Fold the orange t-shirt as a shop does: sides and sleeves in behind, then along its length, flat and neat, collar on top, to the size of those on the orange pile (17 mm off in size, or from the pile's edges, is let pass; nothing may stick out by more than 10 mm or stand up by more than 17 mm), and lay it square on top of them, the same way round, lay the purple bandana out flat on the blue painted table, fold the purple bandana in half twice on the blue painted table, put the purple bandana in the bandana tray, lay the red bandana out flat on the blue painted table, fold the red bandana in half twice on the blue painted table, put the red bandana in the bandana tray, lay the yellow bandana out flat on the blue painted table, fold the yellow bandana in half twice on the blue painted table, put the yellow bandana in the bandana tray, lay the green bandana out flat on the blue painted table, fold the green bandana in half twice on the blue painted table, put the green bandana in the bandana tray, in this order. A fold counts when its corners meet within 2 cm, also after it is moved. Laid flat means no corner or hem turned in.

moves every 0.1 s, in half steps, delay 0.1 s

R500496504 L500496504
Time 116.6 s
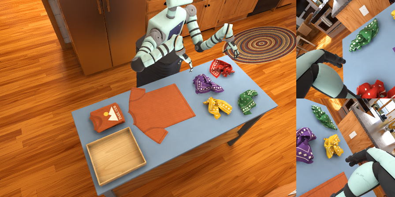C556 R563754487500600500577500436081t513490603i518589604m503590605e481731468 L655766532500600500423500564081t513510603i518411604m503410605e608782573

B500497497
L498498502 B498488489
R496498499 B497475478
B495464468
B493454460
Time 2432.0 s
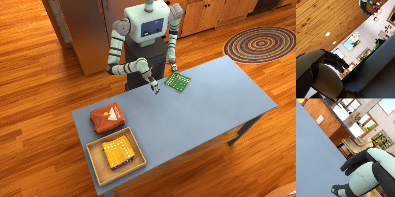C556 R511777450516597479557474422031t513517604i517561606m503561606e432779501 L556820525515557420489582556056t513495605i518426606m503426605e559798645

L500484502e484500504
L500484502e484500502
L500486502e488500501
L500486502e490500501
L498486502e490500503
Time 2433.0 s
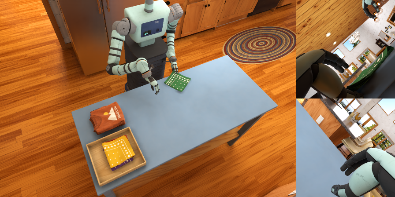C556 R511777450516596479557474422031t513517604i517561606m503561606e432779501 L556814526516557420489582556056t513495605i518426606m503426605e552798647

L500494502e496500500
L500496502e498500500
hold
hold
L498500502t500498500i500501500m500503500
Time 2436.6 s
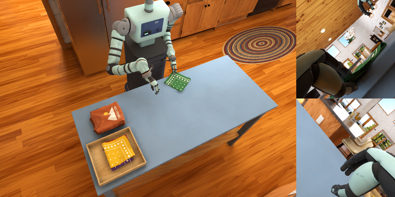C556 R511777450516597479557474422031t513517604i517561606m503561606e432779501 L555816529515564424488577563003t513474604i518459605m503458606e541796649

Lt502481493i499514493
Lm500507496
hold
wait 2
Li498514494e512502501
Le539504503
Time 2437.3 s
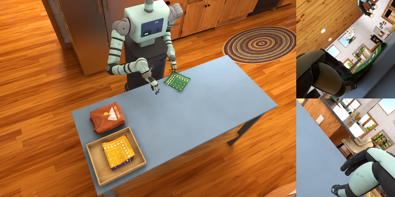C556 R511777450516597479557474422031t513517604i517561606m503561606e432779501 L555816529515564424488577563002t513473604i518458605m504458606e541796649

Le563504502
L500500502t501481493i497514493m500508496e568502500
L500500502500498502500e542502497
L500498500500496504500e510502497
L500494500499494504500
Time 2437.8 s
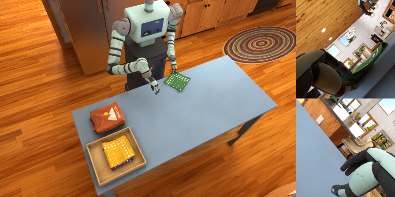C556 R511777450516597479557474422031t513517604i517561606m503561606e432779501 L555816529515564424487577562002t512473604i519459605m502458605e554797649

L500492498497492504500
L500490496495490507500
L500488496495490507500
L500486496497490506500
L499484494497490506500e491504491
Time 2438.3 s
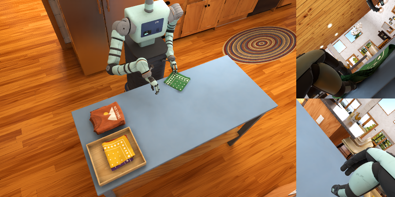C556 R511777450516597479557474422031t513517604i517561606m503561606e432779501 L555814528518562424478578558001t512473604i518460605m501459605e550797648

L501480494497492504500e503504490
L501478494497494504500e503504490
L501476492497496504500e502506488
L499472490497496504500e502508486
L501468488497494504500e508508483
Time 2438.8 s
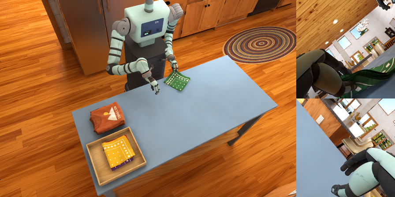C556 R511777450516597479557474422031t513517604i517561606m503561606e432779501 L556809525520561423470578554001t512473604i518460605m501459605e549798646

L502466486499494504500e514508480
L504466487499496504500e510508481
L504464487498496502500e511510478
L508462485500498502500e517510474
L514460482502500504500e521510471
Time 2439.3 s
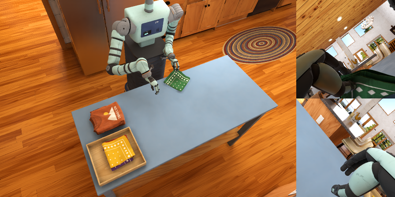C556 R511777450516597479557474422031t513517604i517561606m503561606e432779501 L556800521521561423465578552001t512473604i518460605m501459605e551801640

L518456482504500503500
L520454479504502501500
L519454477504502501500
L523454477504500503500
L526452479504500503500
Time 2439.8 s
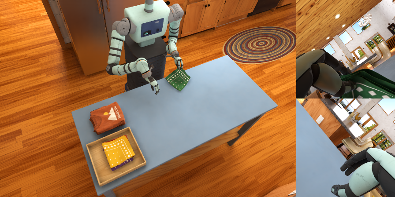C556 R511777450516596479557474422031t513517604i517561606m503561606e432779501 L562789515519564426464575556001t512473604i518460605m501459605e558804630

L526452481504500501500
L524452481504502501500e530502448
L522454483504502501500e530500448
L523456487504500500500e526498450
L525456489504500498500
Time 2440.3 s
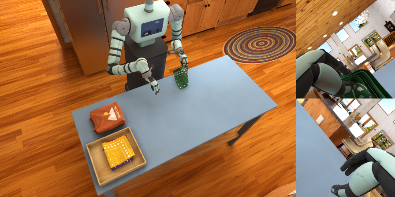C556 R511777450516597479557474422031t513517604i517561606m503561606e432779501 L568776509517568429463571559001t512473604i518460605m501459605e566805616

L527454489504502498500
L529452490504502498500
L531452490506502497500
L533452492506502497500
L535450494505502495500
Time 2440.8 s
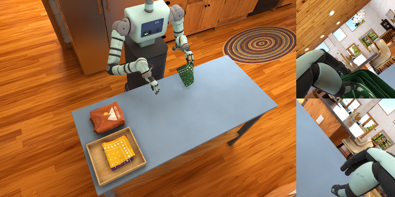C556 R511777450516596479557474422031t513517604i517561606m503561606e432779501 L576764506517571432466569564001t512473604i518460605m501459605e573803602

L535450494505502495500
L535450494504502498500e536476451
L535452494504500498500e537472455
L536454496504500498500e533472458
L534456498504502498500
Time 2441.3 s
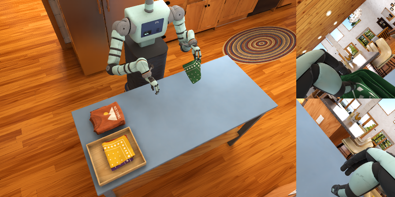C556 R511777450516596479557474422031t513517604i517561606m503561606e432779501 L586752503518574435469567568001t512473604i518460605m501459605e582797588

L532460498504502498500
L528462499504502498500
L526466499504500498500
L524470499504500498500
L518474500
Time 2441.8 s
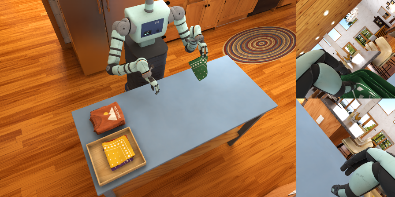C556 R511777450516596479557474422031t513517604i517561606m503561606e432779501 L595742502518576438472565571001t512473604i518460605m501459605e589789579

L514478500502500498500
L510484501
L506490501
L502494502500502500500
hold
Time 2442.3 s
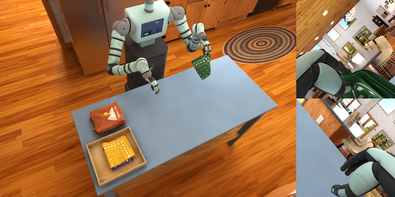C556 R511777450516597479557474422031t513517604i517561606m503561606e432779501 L598739502519577439473564572001t512473604i518460605m501459605e593786576

hold
hold
hold
hold
hold
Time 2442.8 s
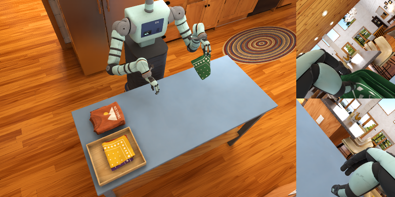C556 R511777450516597479557474422031t513517604i517561606m503561606e432779501 L598739502518577439473564572001t512473604i518460605m501459605e593785576

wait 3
Le511496505
Le543480525
Le572464543
Le579450549
Le577442549
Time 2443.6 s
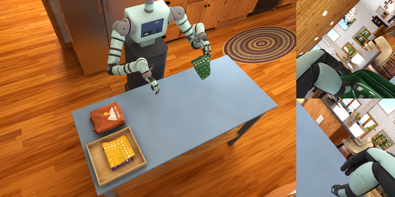C556 R511777450516596479557474422031t513517604i517561606m503561606e432779501 L598739501519577439473564572001t512473604i518460605m501459605e601781581

Le570436546
Le562430543
L498496502e555424539
Le538440530
hold
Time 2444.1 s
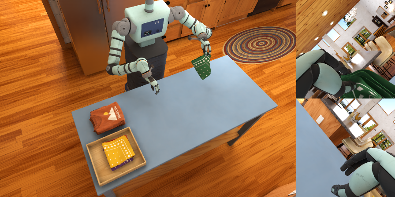C556 R511777450516597479557474422031t513517604i517561606m503561606e432779501 L598739502519577439473564572001t512473604i518460605m501459605e620763594

L498496502500500500500
hold
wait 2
B500499500
B500493500
B501485500
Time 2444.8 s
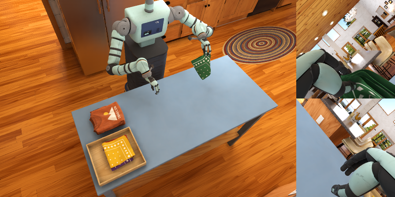C556 R511777450516597479557474422031t513517604i517561606m503561606e432779501 L598739502519577439473564572001t512473604i518460605m501459605e622760595

B502477500
B502469499
B502461499
B503453500
B503447500
